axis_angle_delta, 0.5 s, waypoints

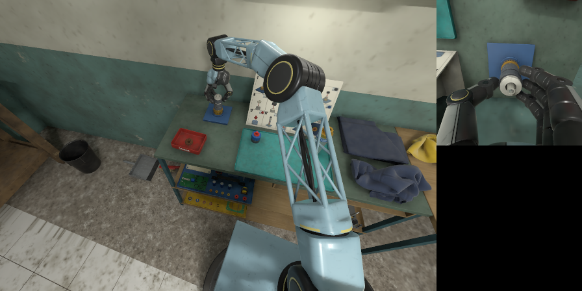R 768 536 130, 0 0 -100, -13 99 0, 45, tips 0 -32 175, 30 27 177, 0 36 178, -30 26 177. Camera 9 231 792, 55 22 -81, 37 -93 0

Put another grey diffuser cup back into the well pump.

position: -0.1 0.0 -0.7; rotation: 0.56 -0.82 0.14 0.1; gripper: 3.0; thumb: 0.0 0.4 0.0; index: 0.0 0.0 0.0; middle: 0.0 -0.6 -0.1; ring: 0.0 0.0 0.0
